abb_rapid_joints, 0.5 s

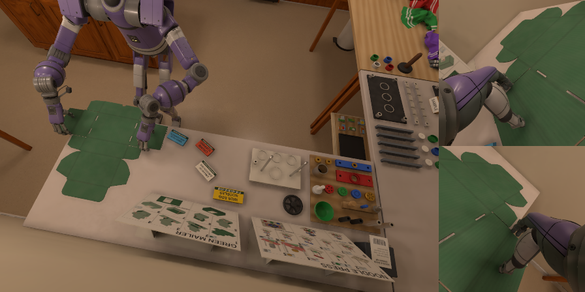R joints 57 35 -25 102 35 -81 18, 554 -214 837, -7 -1 -100, 98 19 -8, 80, tips 15 -1 124, 21 95 125, 4 94 126, -12 95 122. L joints 70 46 -46 100 44 -70 27, 565 205 838, -6 2 -100, -97 23 7, 82, tips 15 1 124, 21 -96 125, 5 -95 126, -12 -95 122. Torso joints 406. Base. Camera 987 593 1826, -42 -2 -91, -16 99 5
T_ROB_R: MoveAbsJ [57.1,35.4,-25.0,102.3,35.4,-80.7,17.8], vmax, fine, tool0;
T_ROB_R: g_MoveTo 80.4;
T_ROB_R: Set_thumb [15.2,-0.7,124.4];
T_ROB_R: Set_index [20.7,95.1,125.5];
T_ROB_R: Set_middle [3.7,94.3,125.8];
T_ROB_R: Set_ring [-12.4,94.8,121.6];
T_ROB_L: MoveAbsJ [70.1,45.5,-46.5,99.9,44.4,-69.8,27.3], vmax, fine, tool0;
T_ROB_L: g_MoveTo 81.6;
T_ROB_L: Set_thumb [15.4,0.7,124.4];
T_ROB_L: Set_index [20.6,-96.5,125.5];
T_ROB_L: Set_middle [4.8,-95.2,125.9];
T_ROB_L: Set_ring [-12.4,-95.0,121.6];
Set_torso [406.1];
Set_base [0.0,0.0,0.0];

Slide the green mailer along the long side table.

T_ROB_R: MoveAbsJ [52.3,37.5,-23.9,109.8,34.7,-82.7,21.6], vmax, fine, tool0;
T_ROB_R: g_MoveTo 79.5;
T_ROB_R: Set_thumb [15.2,-0.9,124.4];
T_ROB_R: Set_index [21.4,91.8,125.8];
T_ROB_R: Set_middle [3.9,94.2,125.3];
T_ROB_L: MoveAbsJ [66.7,49.4,-45.6,106.2,45.3,-71.0,29.6], vmax, fine, tool0;
T_ROB_L: g_MoveTo 78.4;
T_ROB_L: Set_thumb [15.4,0.9,124.4];
T_ROB_L: Set_index [21.3,-92.9,125.3];
T_ROB_L: Set_middle [4.8,-92.5,126.1];
Set_base [-0.1,0.2,0.0];
